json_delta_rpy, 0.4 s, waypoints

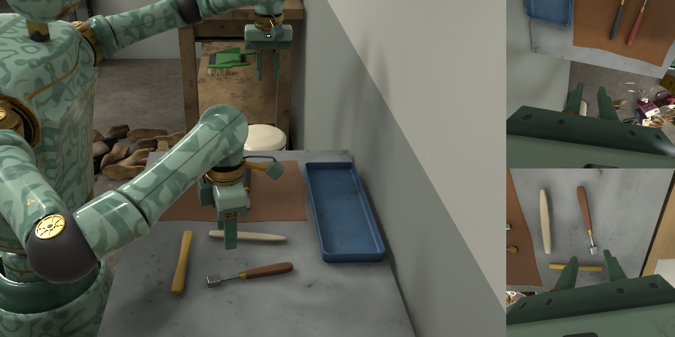R 512 -282 118, 0 0 -100, 28 -96 0, 46. L 587 207 218, 0 -1 -100, -100 -1 0, 27. Base. Camera 568 -981 704, -1 84 -54, 100 2 0

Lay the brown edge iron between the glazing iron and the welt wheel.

{"right": {"position": {"x": 8.1, "y": 1.0, "z": -12.0}, "rotation": {"roll": -0.2, "pitch": 0.1, "yaw": 0.0}}, "left": {"position": {"x": -0.1, "y": -0.3, "z": 0.2}}, "base": {"forward": 0.1, "left": 0.1, "turn_left": 0.0}}
